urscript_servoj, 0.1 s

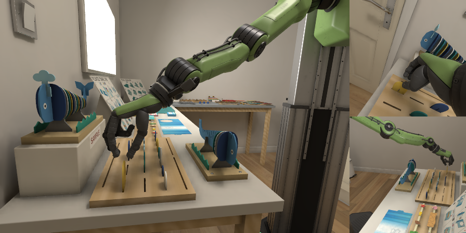R joints 35 38 27 -30 56, 548 -651 97, 22 -9 -97, 38 -91 17, 14, tips 15 32 125, 24 61 125, 6 61 125, -10 40 66. Torso joints 836. Base. Camera 904 -457 250, -96 -22 -18, -23 97 3
servoj([0.6086, 0.6688, 0.4787, -0.5280, 0.9849])
rq_move(219)
set_thumb([0.015, 0.032, 0.125])
set_index([0.024, 0.061, 0.125])
set_middle([0.006, 0.061, 0.125])
set_ring([-0.010, 0.040, 0.066])
set_torso([0.836])
set_base([0.000, 0.000, 0.0000])

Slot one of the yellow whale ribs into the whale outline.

servoj([0.5875, 0.6742, 0.5299, -0.5625, 0.9979])
rq_move(218)
set_middle([0.006, 0.062, 0.125])
set_torso([0.811])
set_base([0.000, 0.000, 0.0001])
